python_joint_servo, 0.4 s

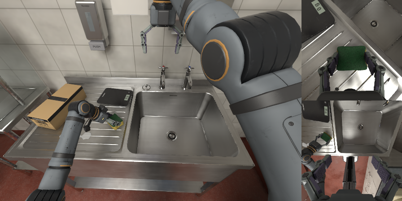R joints 114 -19 2 8 -115 21, 607 -18 700, 0 0 -100, 0 -100 0, 106. L joints 15 20 96 42 -85 -36, 580 231 316, 41 -37 -83, -67 -75 1, 72. Torso joints 773. Camera 138 4 895, 72 3 -69, 4 -100 0
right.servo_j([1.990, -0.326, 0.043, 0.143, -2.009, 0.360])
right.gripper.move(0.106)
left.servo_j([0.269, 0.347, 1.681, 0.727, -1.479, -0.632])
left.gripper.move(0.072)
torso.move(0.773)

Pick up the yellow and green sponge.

right.servo_j([1.989, -0.326, 0.046, 0.143, -2.011, 0.360])
left.servo_j([0.231, 0.491, 1.793, 0.702, -1.531, -0.280])
left.gripper.move(0.071)
